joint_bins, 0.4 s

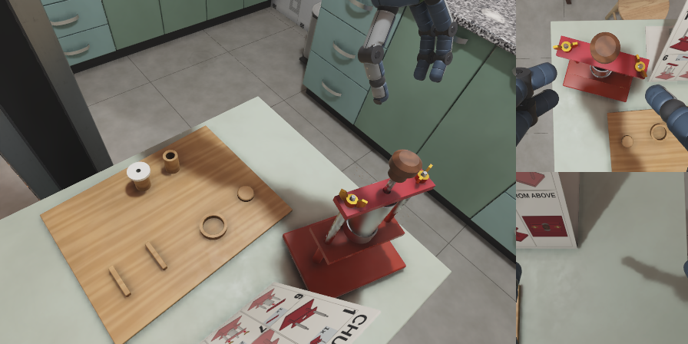R joints 36 0 97 51 -92 50, 524 -386 229, 57 -5 -82, -9 -100 1, 126, tips 0 -75 146, 12 74 147, -12 74 147. L joints 14 28 93 52 -111 72, 671 255 424, 47 -13 -87, -29 -96 -2, 69, tips 0 44 146, 12 -43 147, -12 -42 147. Torso joints 822. Base. Camera 738 -138 677, -34 49 -80, 76 65 8

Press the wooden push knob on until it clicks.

128 127 129 128 128 128 255 128 128 128 128 128 128 128 128 128 128 127 130 128 127 129 141 128 128 128 128 128 128 128 128 128 128 128 128 128
